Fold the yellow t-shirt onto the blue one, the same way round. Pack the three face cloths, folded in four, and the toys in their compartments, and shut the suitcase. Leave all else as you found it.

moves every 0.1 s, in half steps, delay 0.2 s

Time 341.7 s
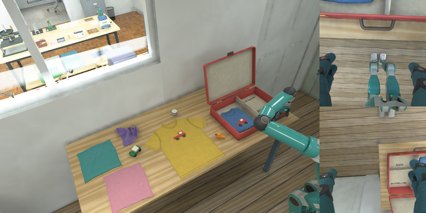C542 R756725559500600499410500456126t500425646i512574647m488574647e736701496 L676785512500600500590500544126t500575645i512426647m488426647e620739464

B501523500
B501524500
B501526500
B501527500
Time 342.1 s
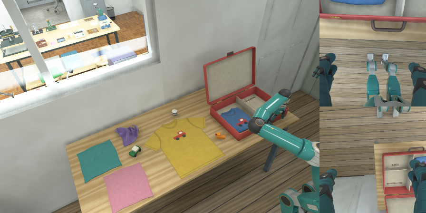C542 R747725555500600499410500456126t500425646i512574647m488574647e729701493 L667785509500600500590500544126t500575645i512426647m488426647e613739461

B501529500
B502530500
B502531500
B501533500
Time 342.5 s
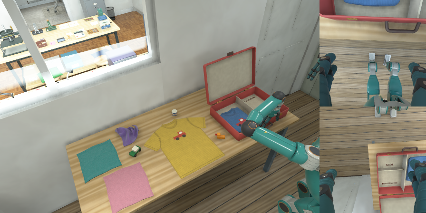C542 R736725550500600499410500456126t500425646i512574647m488574647e718701488 L656785504500600500590500544126t500575645i512426647m488426647e602739456

B501534500
B502535500
B502536500
B501536500
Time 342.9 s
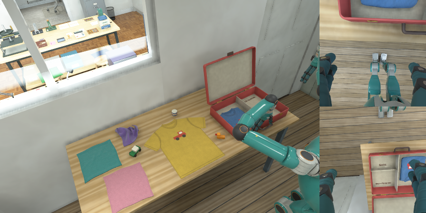C542 R722724544500600499410500456126t500425646i512574647m488574647e705701482 L642785498500600500590500544126t500575645i512426647m488426647e589739450

B501537500
B502538500
B502538500
B502539500
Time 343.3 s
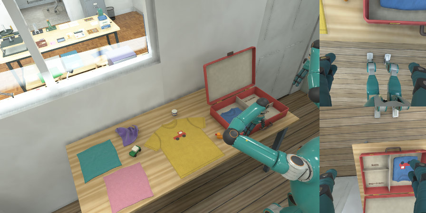C542 R707725537500600499410500456126t500425646i512574647m488574647e690701475 L627785491500600500590500544126t500575645i512426647m488426647e574739444

B502539500
B502540500
B501540500
B501540500
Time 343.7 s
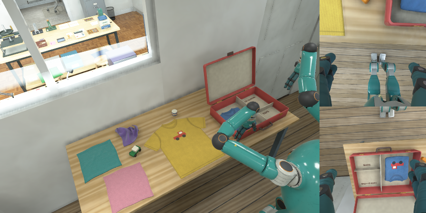C542 R691725531500600499410500456126t500425646i512574647m488574647e674701469 L611785484500600500590500544126t500575645i512426647m488426647e558739437

B502540500
B502539500
B502539500
B502539500
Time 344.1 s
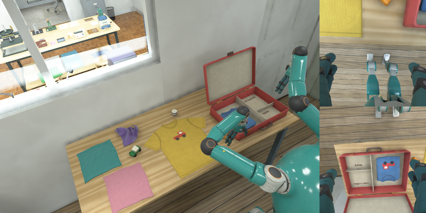C542 R675724523500600499410500456126t500425646i512574647m488574647e658701461 L595785477500600500590500544126t500575645i512426647m488426647e542739429

B501539500
B501538500
B502537500
B502537500
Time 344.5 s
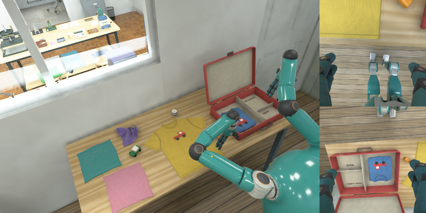C542 R657725515500600499410500456126t500425646i512574647m488574647e638701453 L577785469500600500590500544126t500575645i512426647m488426647e522739421

B502536500
B501535500
B501534500
B501533500
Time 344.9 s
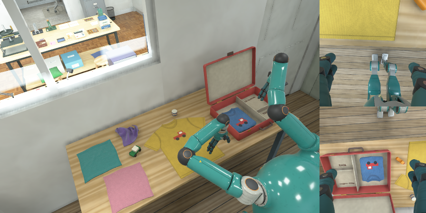C542 R644725510500600499410500456126t500425646i512574647m488574647e627701448 L564785463500600500590500544126t500575645i512426647m488426647e511739416

B502532500
B502531500
B501530500
B501528500
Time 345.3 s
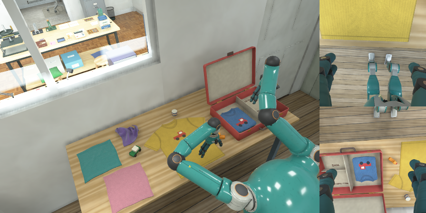C542 R631725504500600499410500456126t500425646i512574647m488574647e613701442 L551785457500600500590500544126t500575645i512426647m488426647e497739410

B501526500
B501524500
B501523500
B501522500
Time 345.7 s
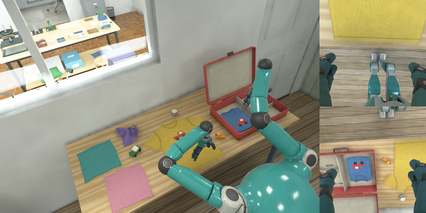C542 R619724499500600499410500456126t500425646i512574647m488574647e602701437 L540785452500600500590500544126t500575645i512426647m488426647e485739405

B501520500
B501518500
B501517500
B501515500
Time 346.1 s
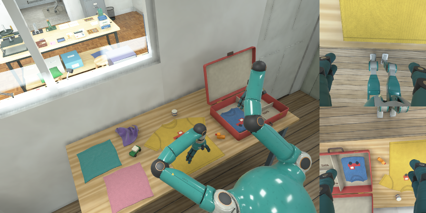C542 R610725495500600499410500456126t500425646i512574647m488574647e591701432 L530785448500600500590500544126t500575645i512426647m488426647e475739400

B500513500
B500511500
B500509500
B500506500
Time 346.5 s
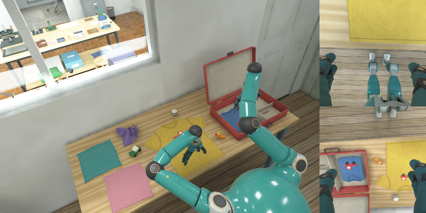C542 R605725493500600499410500456126t500425646i512574647m488574647e587701430 L525785446500600500590500544126t500575645i512426647m488426647e470739398

B501504500
B501503500
hold
hold
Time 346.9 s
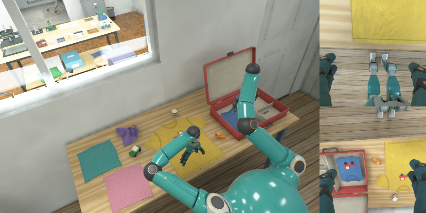C542 R603725492500600499410500456126t500425646i512574647m488574647e584701429 L523785445500600500590500544126t500575645i512426647m488426647e467739397

hold
hold
hold
L494498500500498500500t500499500i500501500m500501500
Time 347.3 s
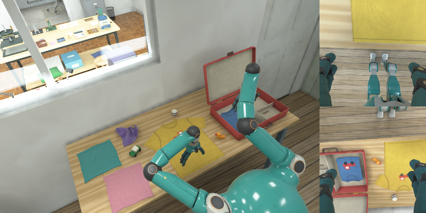C542 R603725492500600499410500456126t500425646i512574647m488574647e583701429 L523785445500600500590500544126t500575645i512426647m488426647e467739397

L470484498500486500500t500491500i500509500m500509500
L446470495500474500500t500488500i500512500m500512500
L433466492500470500500t500489500i500511500m500511500
L431466492500470500500t500492500i500511500m500511500
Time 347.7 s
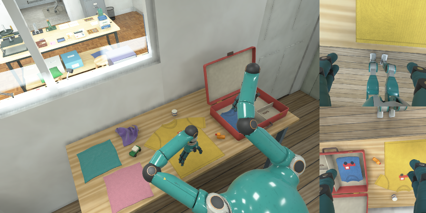C542 R603725492500600499410500456126t500425646i512574647m488574647e583701429 L518783445500600500586500551120t500569646i512432647m488432647e466738395

L431464494500468500500t500494500i500511500m500511500
L432464496500468500500t500494500i500511500m500511500
L432464496500470502500t500494500i500511500m500511500
L431464494500470502500t500493500i500511500m500511500
